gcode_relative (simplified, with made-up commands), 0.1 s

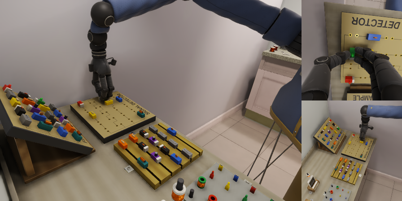R 931 -152 829, -3 3 -100, -74 67 5, 9, tips 0 -15 175, 15 17 178, -15 17 177. Base. Camera 666 664 1261, 4 -88 -47, -99 -8 7

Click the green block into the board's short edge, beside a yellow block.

M100 (thumb) 0.0 -2.2 0.2
M100 (index) 0.0 2.3 0.2
M100 (middle) 0.0 2.3 0.2
